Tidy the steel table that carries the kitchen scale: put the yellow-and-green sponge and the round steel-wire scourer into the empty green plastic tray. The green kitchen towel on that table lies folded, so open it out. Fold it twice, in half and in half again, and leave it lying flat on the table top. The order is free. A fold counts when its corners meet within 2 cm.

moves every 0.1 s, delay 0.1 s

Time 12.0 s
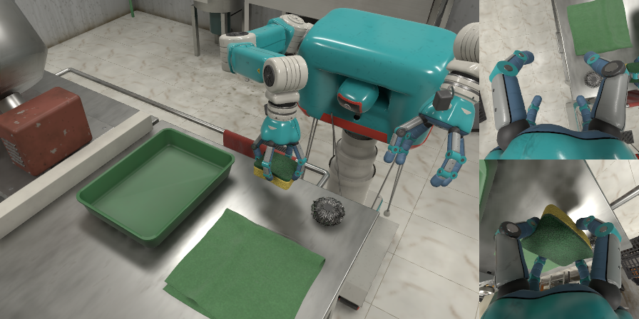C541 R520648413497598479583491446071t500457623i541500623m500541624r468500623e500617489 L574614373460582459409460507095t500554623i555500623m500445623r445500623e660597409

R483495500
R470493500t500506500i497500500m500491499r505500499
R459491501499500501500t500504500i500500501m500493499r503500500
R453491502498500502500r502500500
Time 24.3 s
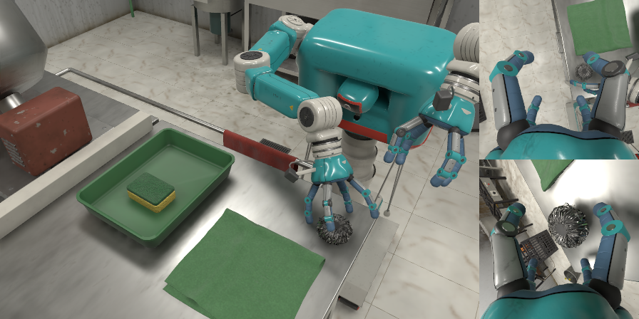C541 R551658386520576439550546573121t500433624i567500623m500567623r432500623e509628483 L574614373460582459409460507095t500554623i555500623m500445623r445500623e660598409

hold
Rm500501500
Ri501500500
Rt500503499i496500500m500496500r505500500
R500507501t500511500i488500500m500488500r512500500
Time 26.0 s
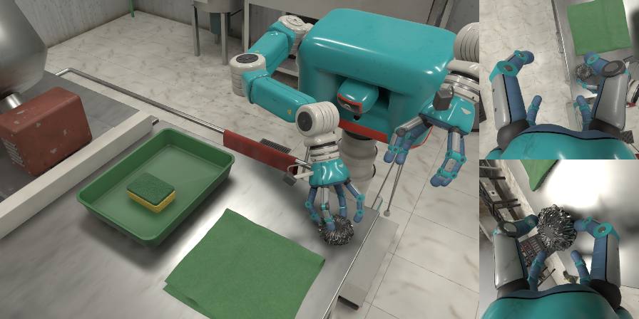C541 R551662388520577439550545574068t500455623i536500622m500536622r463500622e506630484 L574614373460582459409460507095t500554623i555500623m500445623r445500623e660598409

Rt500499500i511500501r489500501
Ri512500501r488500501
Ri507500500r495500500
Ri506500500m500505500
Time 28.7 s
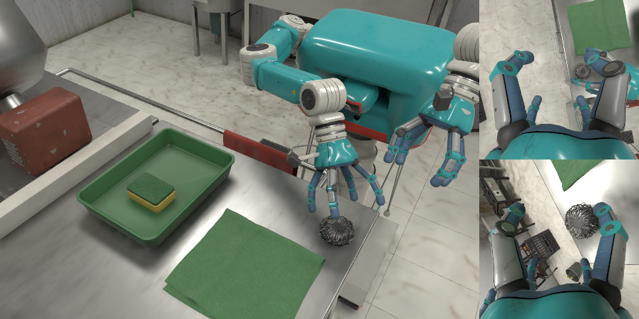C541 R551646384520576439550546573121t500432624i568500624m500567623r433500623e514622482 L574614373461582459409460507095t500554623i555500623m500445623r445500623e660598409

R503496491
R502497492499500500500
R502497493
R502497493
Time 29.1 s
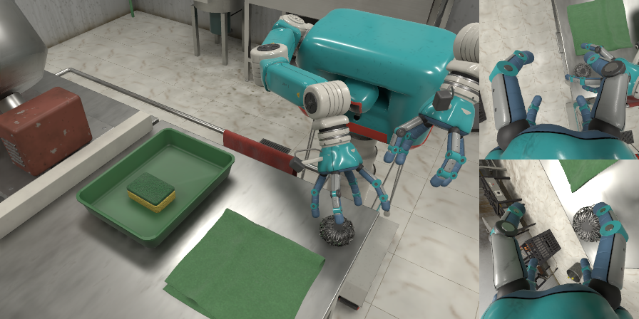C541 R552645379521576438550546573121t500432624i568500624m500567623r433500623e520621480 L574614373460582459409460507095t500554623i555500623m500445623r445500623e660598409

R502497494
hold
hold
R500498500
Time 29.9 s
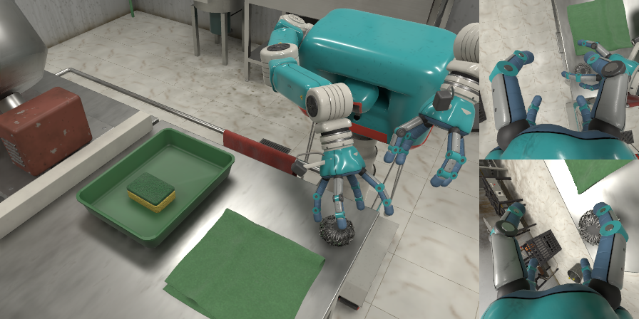C541 R553644377521576438550546573121t500432624i568500624m500567623r433500623e526620479 L574614373460582459409460507095t500554623i555500623m500445623r445500623e660598409

R502514494494500498500
R501518494495500498500
R501517497497500499500
R501515499e495508502
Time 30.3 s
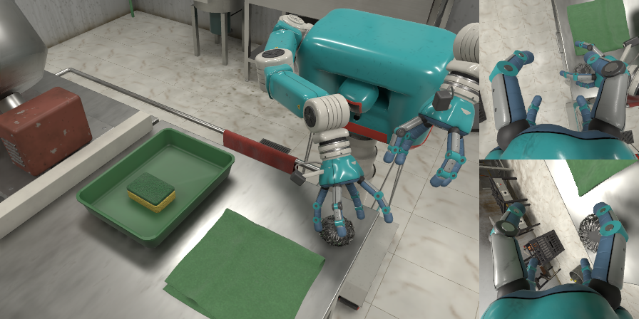C541 R553649374522572434551549570121t500432624i568500624m500567623r433500623e523625479 L574614373461582459409460507095t500554623i555500623m500445623r445500623e660598409

R500513500499500500500
R500507501
hold
hold
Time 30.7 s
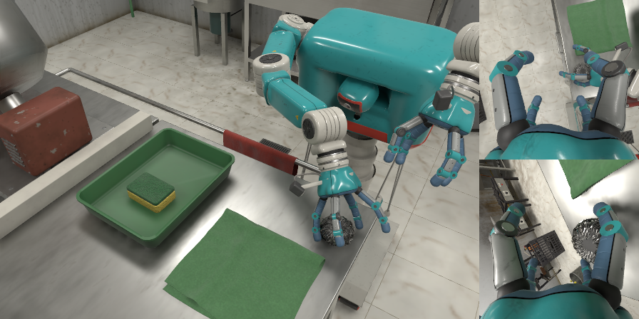C541 R553655374522571433551550570121t500432624i568500624m500567623r433500623e521628479 L574614373460582459409460507095t500554623i555500623m500445623r445500623e660597409

hold
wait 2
R500499501t500509500i493500500m500492500r508500500
R500499502t500512500i489500500m500488500r512500500
R500500502t500511500i489500500m500488500r512500500
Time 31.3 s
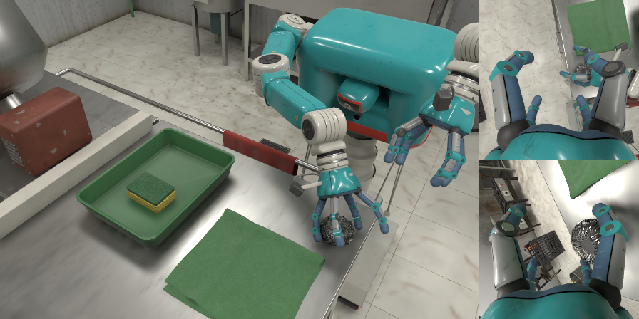C541 R553656374522571433551550570113t500437624i565500624m500563623r437500623e521628479 L574614373460582459409460507095t500554623i555500623m500445623r445500623e660597409

R500500502t500507500i490500500m500489500r511500500
R500500503t500504500i490500500m500488500r512500500
R500500503t500504500i489500500m500488500r512500500
R500501502t500505499i489500500m500488500r505500500
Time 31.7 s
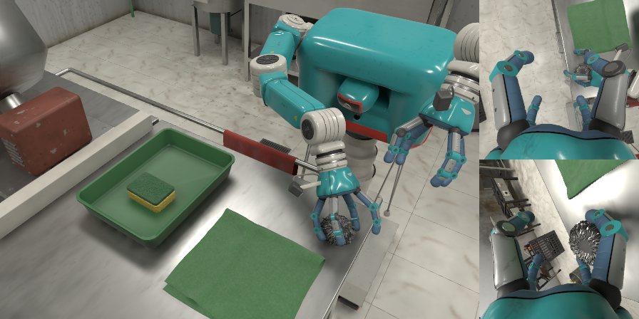C541 R553656375522571433551550570093t500447624i556500623m500553623r451500623e519629479 L574614373460582459409460507095t500554623i555500623m500445623r445500623e660597409

R500501502t500507499i488500500r505500500
R500501503t500508500i488500500
Rt500507500i488500500m500495500
Rt500500501i488500500m500495500
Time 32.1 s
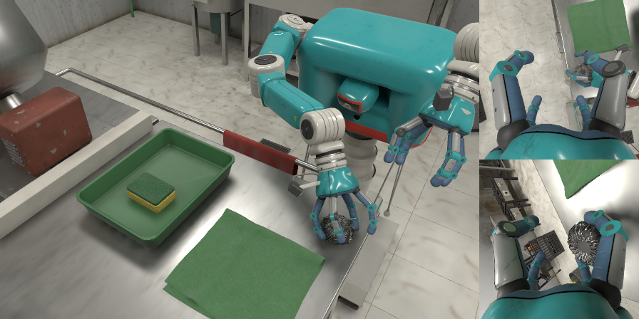C541 R553657376522570433551550570083t500454623i554500623m500551623r457500623e518629480 L574614373460582459409460507095t500554623i555500623m500445623r445500623e660597409

R500500501t500502500
hold
R500500501i496500500m500496500r504500499
Rt500505499i491500500m500490500r510500499
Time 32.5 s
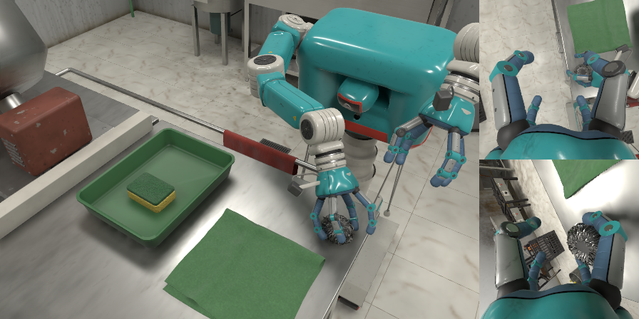C541 R553657376522571433551550570081t500457623i551500623m500551623r458500623e518629480 L574614373460582459409460507095t500554623i555500623m500445623r445500623e660597409

Rt500508498i485500499m500485499r514500497
Rt500508499m500485499r512500498
Rt500508499i482500499m500483499r511500498
R500497500t500494501i491500500m500493500r488500502
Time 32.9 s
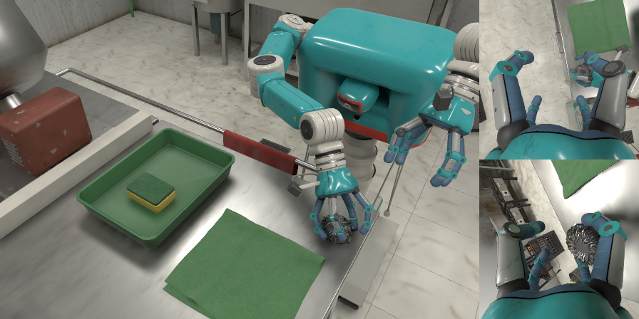C541 R553657376522571433551550570070t500465622i550500623m500548623r471500621e518629480 L574614373460582459409460507095t500554623i555500623m500445623r445500623e660597409

R500490501i490500500m500492500r486500502
R500480503i489500500m500491500
R500473504i488500500m500489500
R500470504i487500499m500488499
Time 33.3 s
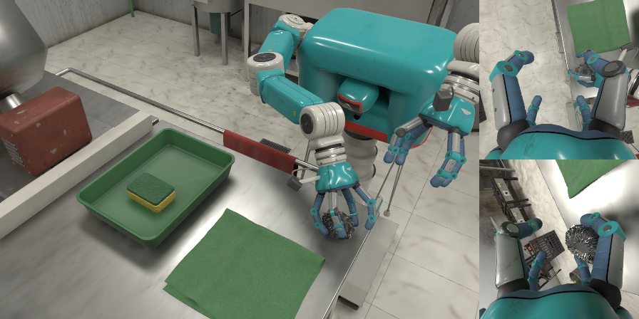C541 R552652376522571433551550570077t500458623i548500623m500548623r459500623e517627480 L574614373460582459409460507095t500554623i555500623m500445623r445500623e660597409

R499473504i487500499m500487499
R499478503i486500499m500486498
R500487502i486500499m500485498
Ri486500499m500484498
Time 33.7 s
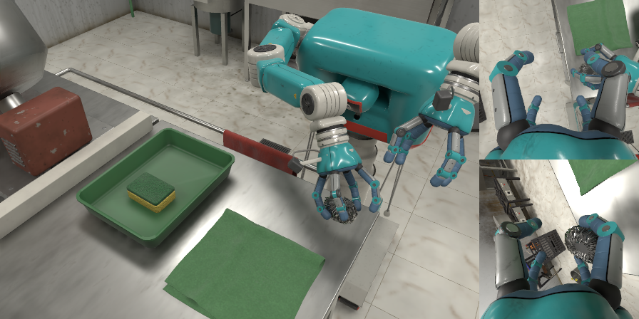C541 R552642378522571433551550570076t500458623i546500623m500548623r458500623e518622480 L574614373460582459409460507095t500554623i555500623m500445623r445500623e660597409

Ri485500499m500484498
Rm500484498
Ri486500499m500483498
Rm500482498
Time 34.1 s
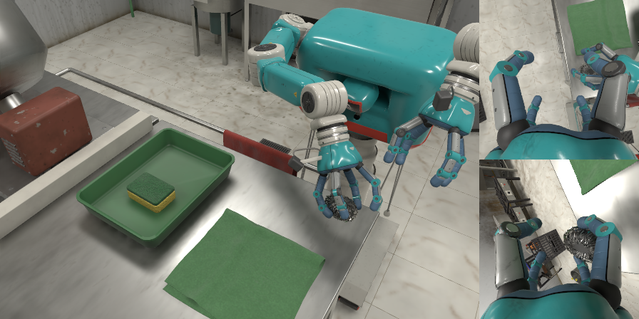C541 R552642378522571433551550570075t500458623i543500623m500546623r458500623e518621480 L574614373460582459409460507095t500554623i555500623m500445623r445500623e660597409

R499498502
R490493506m500482497
R480488511m500482497
R470484516500501500500i486500498e469493514
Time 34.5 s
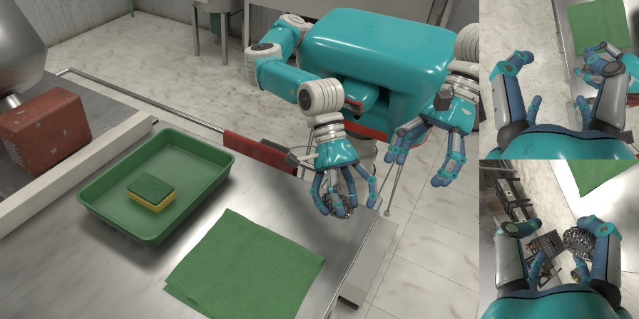C541 R549641379522571433551550570072t500458623i543500623m500544623r458500623e516621481 L574614373460582459409460507095t500554623i555500623m500445623r445500623e660597409

R462482520500503500500
R457486523501506500500m500483497
R456492524501509500500
R456496524501512500500
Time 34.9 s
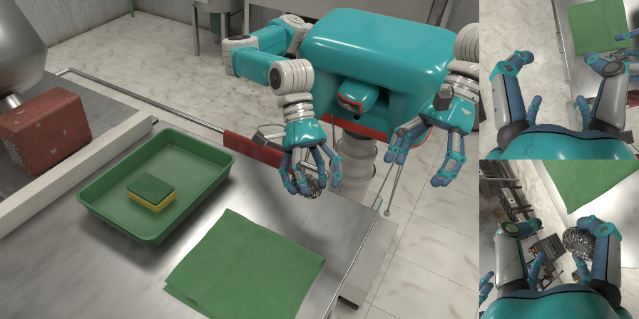C541 R532635388517571432556550566071t500458623i542500623m500542623r458500623e501619488 L574614373460582459409460507095t500554623i555500623m500445623r445500623e660597409

R456498524501514500500
R455499524501514500500e472496524
R456498524501513500500
R455498524501514499500
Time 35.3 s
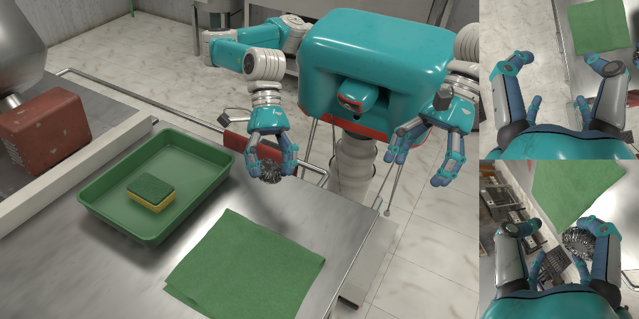C541 R513635397504571430568549554070t500458623i542500623m500541623r458500623e488618498 L574614373460582459409460507095t500554623i555500623m500445623r445500623e660597409

R455499523501514500500
R456498523501514500500m500485497
R456498524501514500500m500486497
R456498524502513500500
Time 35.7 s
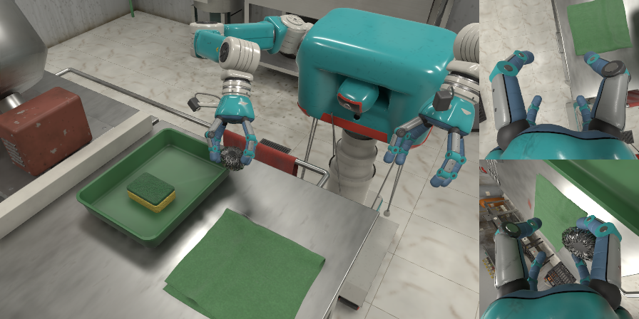C541 R493635407490572432578548539070t500458623i542500623m500541623r458500623e478617509 L574614373460582459409460507095t500554623i555500623m500445623r445500623e660597409

R455498523502513500500e488495521
R455498523501514500500
R456499523501514500500m500487497
R459506522501513500500
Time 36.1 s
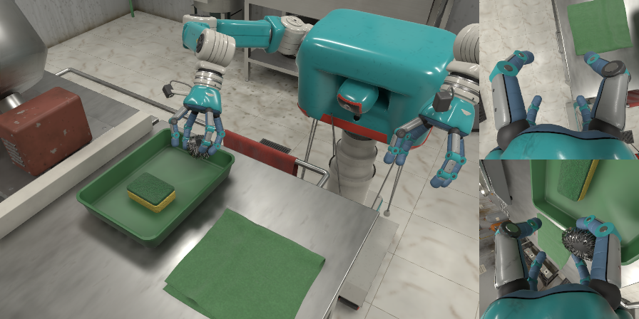C541 R473635417477574437585547524069t500458623i542500623m500541623r458500623e472616518 L574614373461582459409460507095t500554623i555500623m500445623r445500623e660598409

R465515519501511500500
R478527512500507500500m500488497
R491534506i488500498
R499531502500501500500
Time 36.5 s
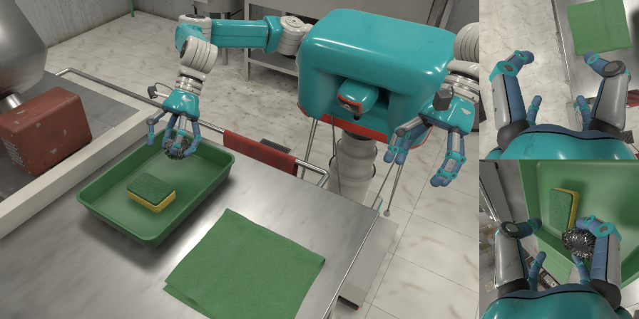C541 R460644424468574441587547512069t500458623i542500623m500541623r458500623e468619525 L574614373460582459409460507095t500554623i555500623m500445623r445500623e660598409

R501524501m500488498
R501518500m500488498
R501515501i489500499m500489498
R501508501
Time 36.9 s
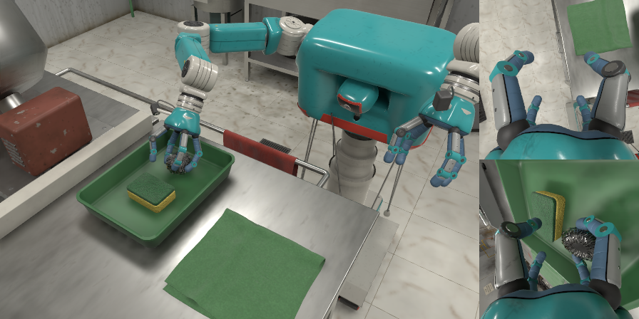C541 R460654424468574441587547512070t500458623i541500623m500541623r458500623e467625526 L574614373460582459409460507095t500554623i555500623m500445623r445500623e660598409

hold
hold
R501499502t500496500i494500499m500493499r496500500 L489504501499500501500t500495500i495500500m500504500r504500500
R501500502t500488500i504500501m500503501r487500500 L476511501t500494500m500505500r505500500
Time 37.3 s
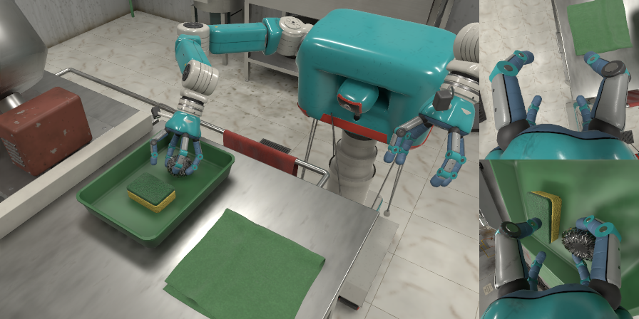C541 R460656424468574441587547512070t500458623i541500623m500541623r458500623e467626527 L573614373460582459409460507095t500554623i555500623m500445623r445500623e660598409

Rt500479500i516500502m500515502r479500500 L465518500499499501500i495500500m500505500r505500500
R500498500t500483500i520500501m500518501r482500500 L458521500t500498500i495500500m500505500r505500500
R500496499t500489500i518500500m500518500 L455522500499500501500i495500500m500505500r505500500
R499495498i510500499m500511499 L453522501498500502500t500499500i495500500m500505500r505500500
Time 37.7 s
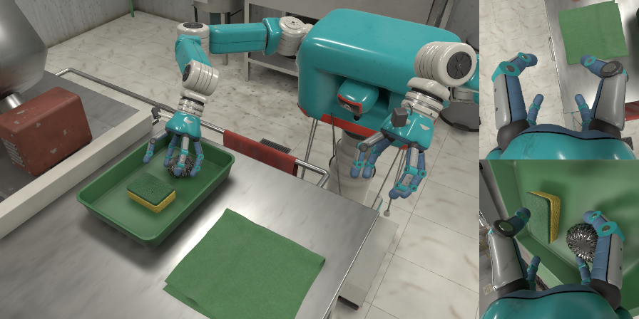C541 R460656424468574441587547512104t500438623i557500625m500556625r439500623e467626527 L557622372460581458409459507084t500549623i549500623m500451623r451500623e649600408

Ri504500499m500505499 L453523500498500502500t500498500
R500496499i501500499 L454523500498500502500t500497500
R499497499t500501500 L453522501498500502500t500501500i498500500m500502500r502500500
R499496499 L453523501498500502500t500495499i491500499m500509499r509500499
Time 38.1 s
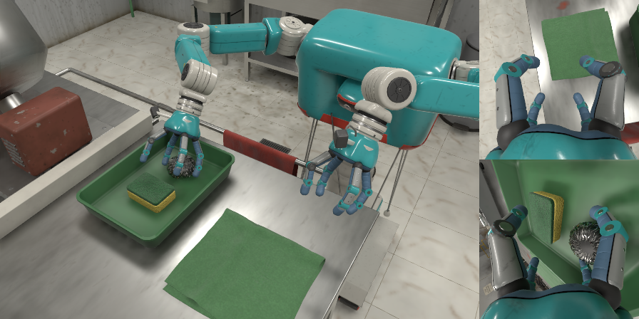C541 R460655423468574441587547512114t500436623i563500624m500563624r437500623e467626526 L537633372458579456410457508078t500547623i545500623m500455623r455500623e631605409

R500496500 L454523500t500498500i500500501m500501500r501500500
R501495500e501495499 L455523500498500501500i502500500m500498500r498500500
R501488500 L459526499498500502500
R500479501 L465530498
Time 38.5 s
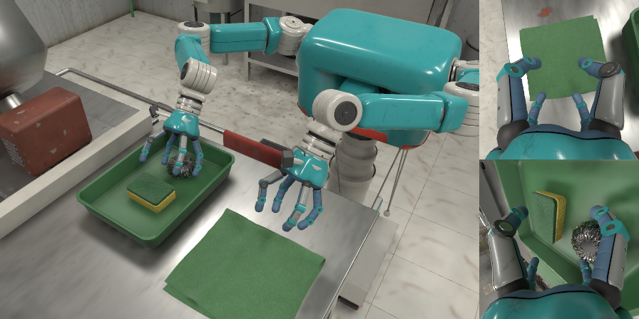C541 R459654423468574441587547512113t500437623i563500623m500563624r437500623e467625526 L517643372456577454411455509074t500545623i543500623m500457623r457500623e611612416

R501470502 L479530496m500499500r499500500
R502462504 L490524496
R505459507 L498512497
R506462510 L501503499
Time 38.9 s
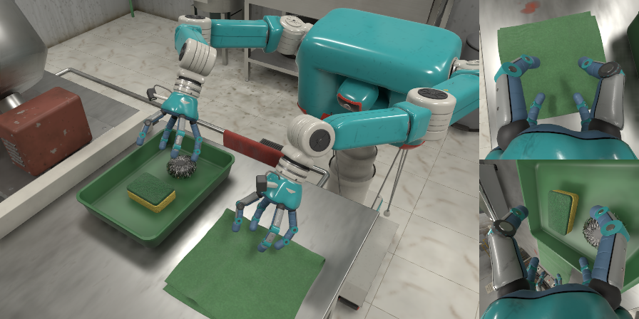C541 R460641424468574441587547512113t500437623i563500623m500563624r437500623e468620525 L509655370456577454411454509076t500545623i545500623m500455623r455500623e599621424

R504470510 L501498500
R504479508
R502489504
R501496502
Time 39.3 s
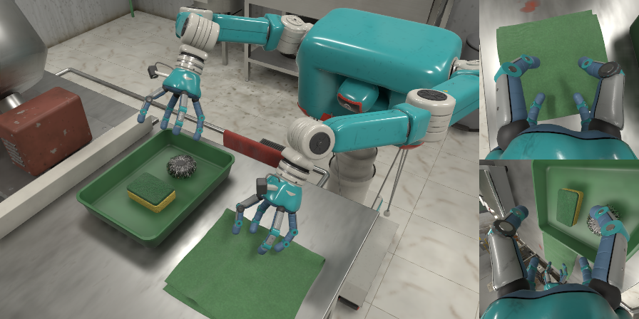C541 R462630427468574441587547512113t500437623i563500623m500563624r437500623e469614527 L509656370456577454412454509076t500545623i545500623m500455623r455500623e598621424

hold
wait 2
L500505501
L500512501
L501516500
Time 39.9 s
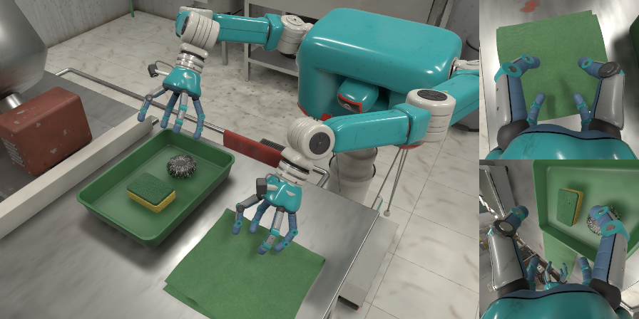C541 R462630428468574441588547512113t500437623i563500623m500563624r437500623e469614527 L509657370455576454412454509076t500545623i545500623m500455623r455500623e599622424

L501514500
L501508501
hold
L500501501
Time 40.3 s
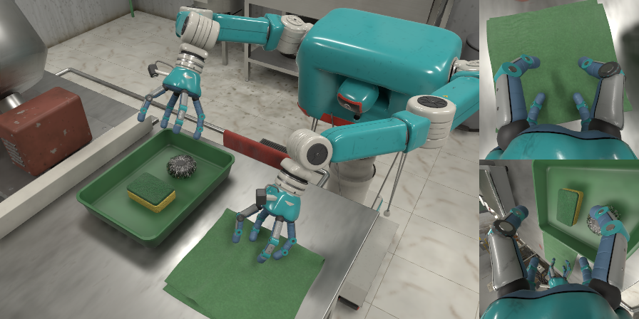C541 R462630428468574441587547512113t500437623i563500623m500563624r437500623e469614527 L509662370455576453412454510075t500545623i545500623m500456623r456500623e599624423

hold
Lm500498501
hold
L500502501r498500501
L500503501m500497501
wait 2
L507503509m500495500
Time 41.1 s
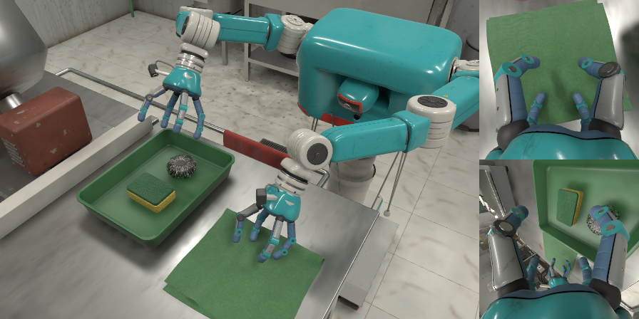C541 R462630428468574441587547512113t500437623i563500623m500563624r437500623e469614527 L509662370455576453412454510074t500545623i545500623m500457623r457500623e599625423

L515503518r497500500
R501498500 L522503524501500499500r496500500
L524503527502500498500m500494500r495500500
L525503528m500493500
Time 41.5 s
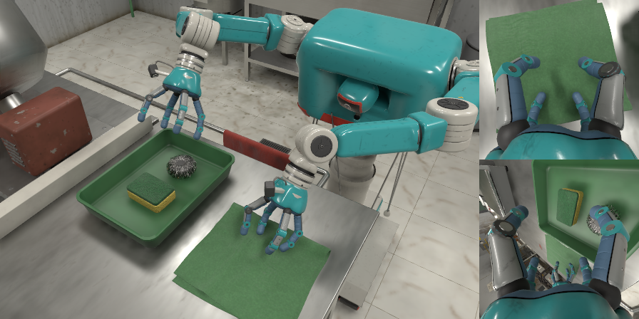C541 R462630427468574441587547512113t500437623i563500623m500563624r437500623e469614527 L514662376456577454411454510074t500545623i545500623m500458623r458500623e609621416

L525503528502500498500r494500500
L525503528m500493500
L524503528m500493501
L525503527502499498500m500493501r494500501
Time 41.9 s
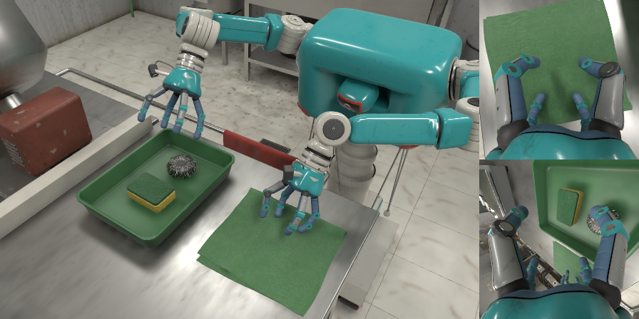C541 R462630427468574441588547512113t500437623i563500623m500563624r437500623e469614527 L524662388457578455411456509075t500545623i545500623m500457623r456500623e619617410

L524503527m500493501e517492495
L522503525502500498500e514493496
L519503520m500493500e511495497
L511503512
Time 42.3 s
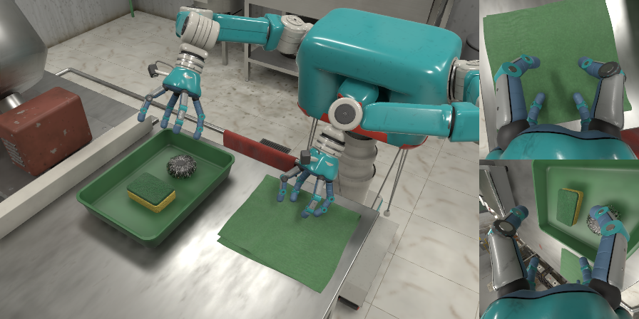C541 R462630428468574441588547512113t500437623i563500623m500563624r437500623e469614527 L534662399459580456410457508076t500545623i545500623m500455623r455500623e626613408

Lr495500500
hold
hold
R507500489500499501500t500508500i492500500m500493500r509500500 L501494501t500492500i491500500m500507500r507500500
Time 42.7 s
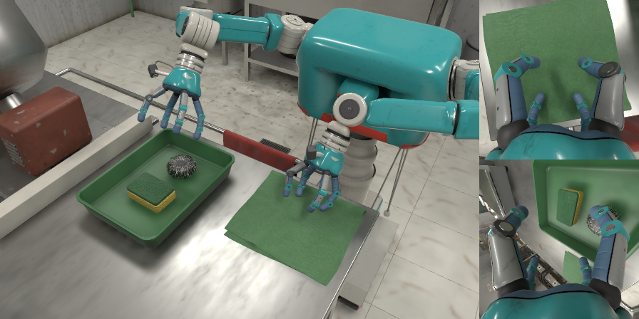C541 R462630427468574441588547512113t500437623i563500623m500563624r437500623e469614527 L536662402459580457410458507077t500545623i545500623m500455623r455500623e628612407

R515503477t500512500i489500500m500489500r512500500 L500485499t500488500i488500500m500512500r511500500
R523506465500498500500i489500500r512500500 L493477489499500502500t500488500i488500500m500512500
R526506458499497500500t500507500i496500500m500497500r505500500 L485477480497499503500t500495500i495500500m500511500
R528507455499497500500i496500500m500496500r504500500e526501460 L478484473496499503500t500496500i495500500m500505500r506500500
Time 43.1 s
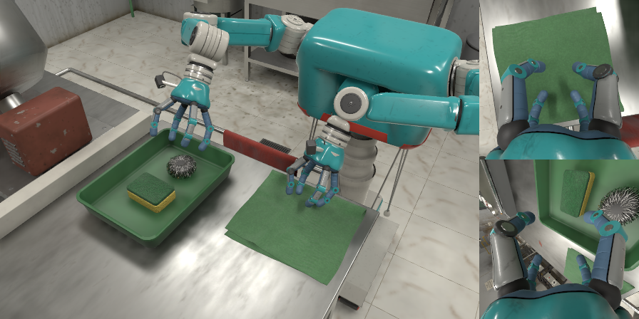C541 R469632416469574440587547514092t500448623i553500623m500554624r448500623e473615518 L534656398458580456410457507056t500534623i534500623m500464623r464500624e628611408

R529508454499497501500r502500500e531499459 L475490468496499504500t500497499i496500499m500504499r505500499
R529507454499497501500t500499500 L475493466495498504500t500490497i486500496m500512496r514500496
R528510455i500500499m500501500 L476495466495498504500t500497499i496500499m500505499r505500499
R521518460499498500500t500503500i491500500m500492500r510500500 L476496468496499504500t500501501i502500501m500499501r499500501
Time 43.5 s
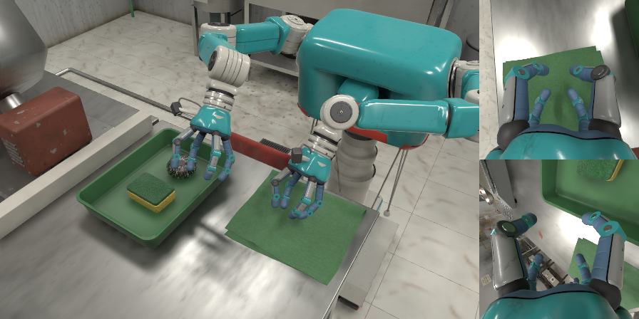C541 R481636396472574439586548518088t500449623i551500623m500551624r450500623e486615500 L523653384456575450412453508041t500527622i526500621m500473621r473500622e621613410

R514528467t500501500i499500500m500499500r501500500 L478501470496499504500
R505531478t500506500i491500500m500491500r508500500 L484507479t500503501r496500501
R500525488t500499500i503500500m500502500r496500500 L491511489
R499513496499500501500r496500500 L497507497
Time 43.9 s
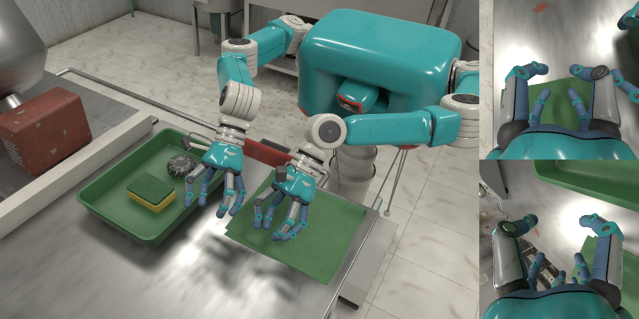C541 R485648383473574438586548519080t500453623i545500623m500546624r455500623e500621488 L515655373453571447414450509047t500530623i530500623m500470623r470500623e612617414

hold
L500499501
hold
hold
R499505499 L500503499500499500500
